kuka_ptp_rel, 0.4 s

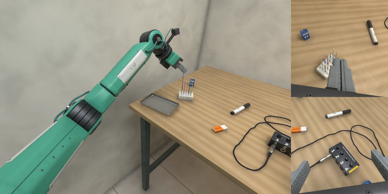R joints 35 70 -2 129 -105 84 8, 527 -378 187, 72 20 -66, 45 -86 24, 110. L joints 77 10 -39 62 -111 77 -21, 819 7 181, 39 -65 -66, -85 -52 0, 0. Torso joints 443. Camera 141 19 455, 82 20 -54, 24 -97 0

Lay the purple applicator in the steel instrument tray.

R: PTP_REL {A1 -0.28, A2 0.04, A3 0.19, A4 -0.06, A5 0.03, A6 -0.14, A7 -0.12}
L: PTP_REL {A1 -10.01, A2 5.83, A3 5.36, A4 7.92, A5 11.49, A6 0.11, A7 -14.64}
L: GRIP(0.0)
